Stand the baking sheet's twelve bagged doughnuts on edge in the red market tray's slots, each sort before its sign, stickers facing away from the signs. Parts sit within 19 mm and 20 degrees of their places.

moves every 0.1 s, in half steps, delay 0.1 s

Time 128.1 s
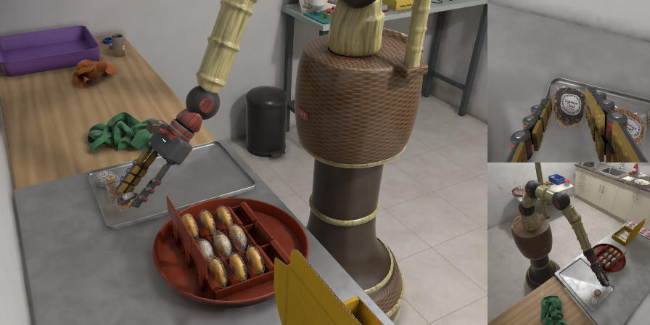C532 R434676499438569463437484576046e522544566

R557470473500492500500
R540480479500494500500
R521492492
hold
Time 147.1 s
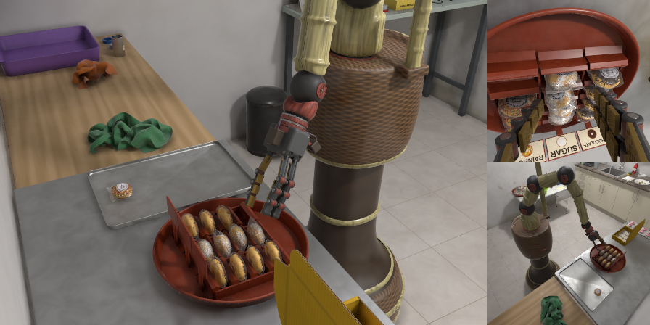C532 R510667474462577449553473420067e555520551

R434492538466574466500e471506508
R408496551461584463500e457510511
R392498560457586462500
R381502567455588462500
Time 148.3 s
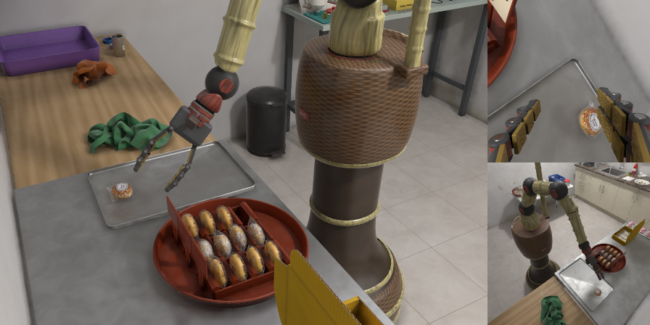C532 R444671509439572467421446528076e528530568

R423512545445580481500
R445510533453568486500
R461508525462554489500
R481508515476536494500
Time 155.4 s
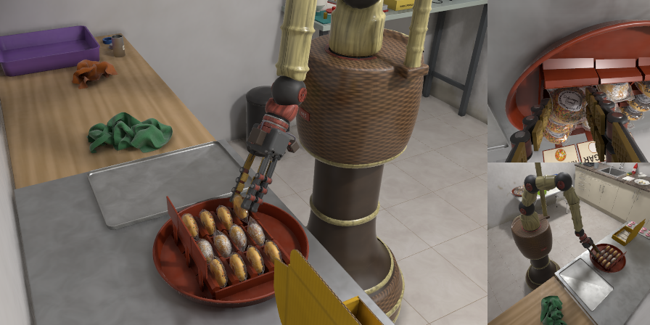C532 R501677490461576448561479423046e547525557

hold
hold
hold
hold
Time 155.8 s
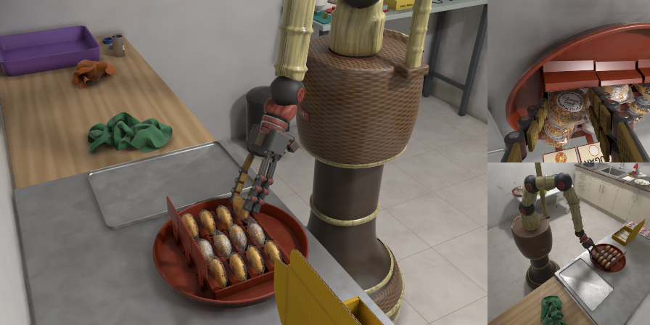C532 R501677490462577448561478424058e546525557

hold
hold
hold
hold
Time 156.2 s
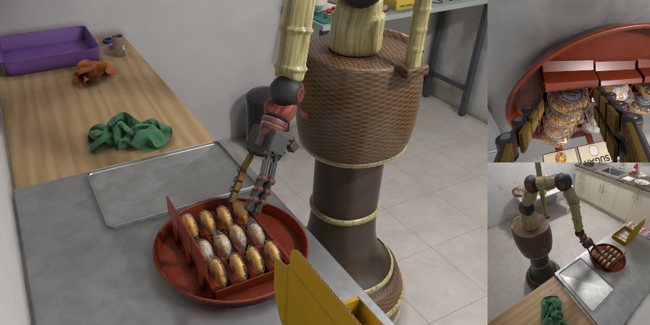C532 R501677490462577448561478424067e546525557

hold
R505488503504500499500
R508478506503500497500
R515458509503500497500
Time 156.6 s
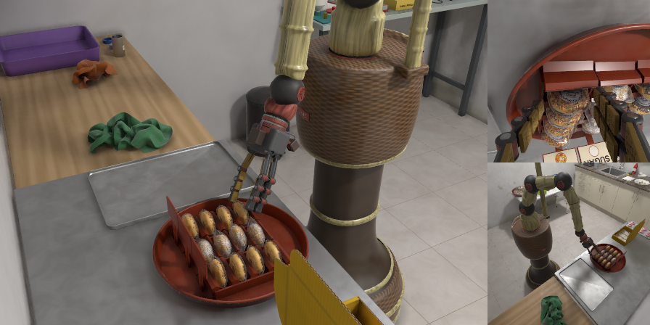C532 R501676490463578449560479423067e546525557

R524446514505500497533
R536434517505500497500
R548434525505500497500
R553438527503500497500
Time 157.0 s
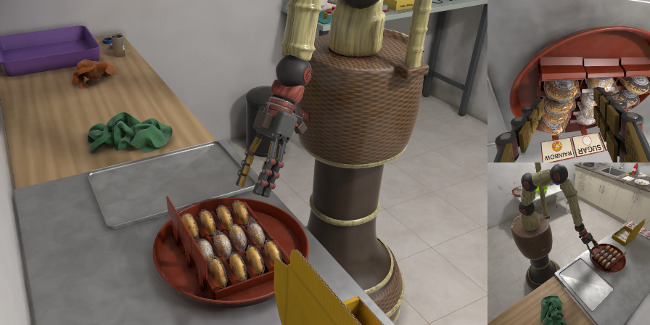C532 R507666493465580452560480422067e552515562

R557446528503500497500
R555450527505500497500
R552454526505500497500
R543462522505500495500
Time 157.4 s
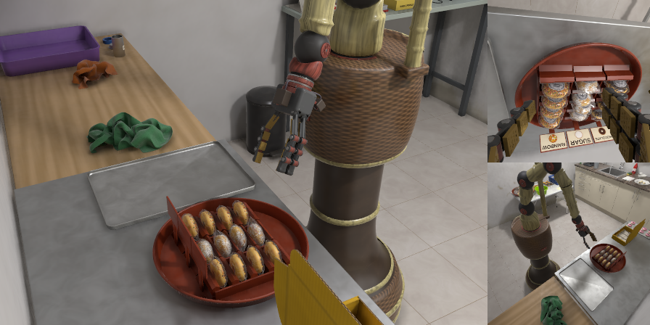C532 R520654499466582454559481422097e562502572

R534470518505500495500
R520480511505500497500
R510490508503500497500e498490492
hold
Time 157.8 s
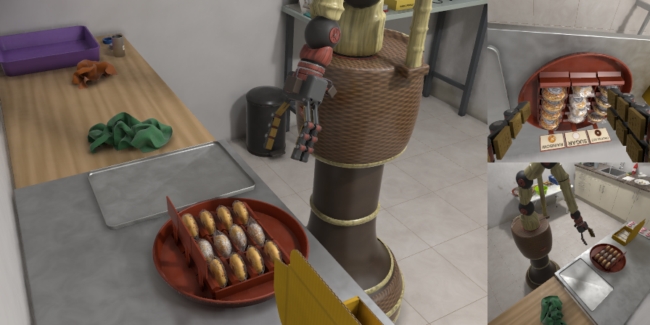C532 R525650501468585457559482421100e565497574

hold
R501496504
hold
hold
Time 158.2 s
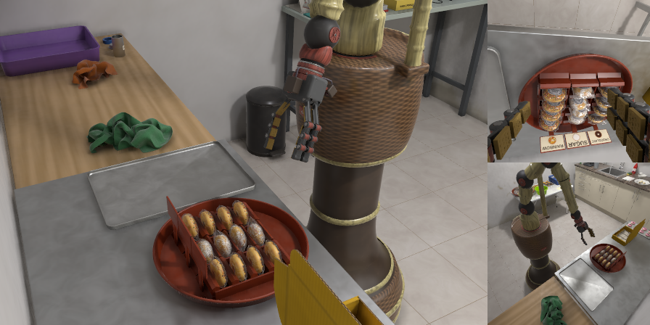C532 R525650501469585457559482421100e565497574

hold
hold
hold
hold
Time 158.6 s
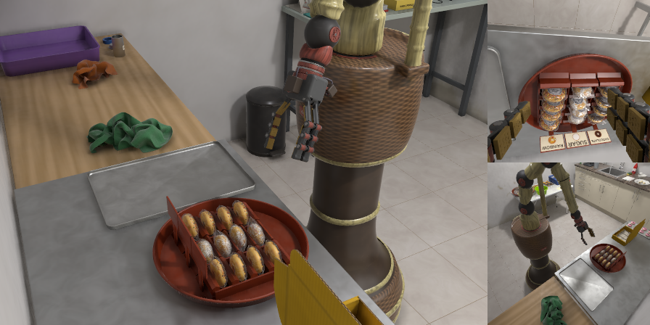C532 R525650501469585457559482421100e565497574

hold
hold
hold
hold
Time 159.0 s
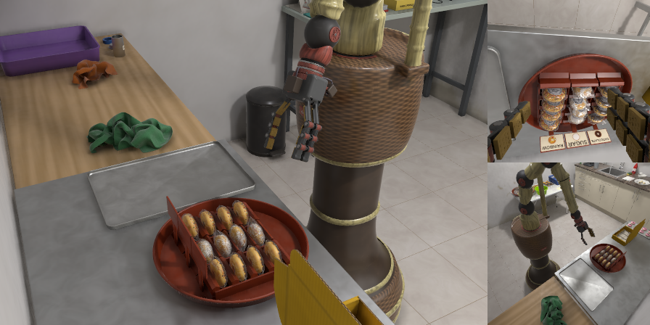C532 R525649501469585457559482421100e565497574

done
